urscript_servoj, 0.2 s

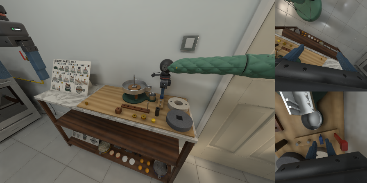R joints 111 40 -108 106 -76 82 -13, 748 -142 78, 0 0 -100, 97 -24 0, 28. L joints 156 74 -108 134 136 -110 66, 376 346 354, 0 0 -100, 0 100 0, 110. Torso joints 443. Camera 149 8 446, 86 5 -51, 6 -100 0
servoj([1.9310, 0.7045, -1.8858, 1.8569, -1.3326, 1.4258, -0.2314]) # right
rq_move(189) # right
servoj([2.7215, 1.2981, -1.8778, 2.3471, 2.3672, -1.9133, 1.1452]) # left
rq_move(0) # left
set_torso([0.443])

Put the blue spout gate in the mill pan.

servoj([1.9124, 0.7099, -1.8904, 1.8656, -1.3558, 1.4016, -0.2175]) # right
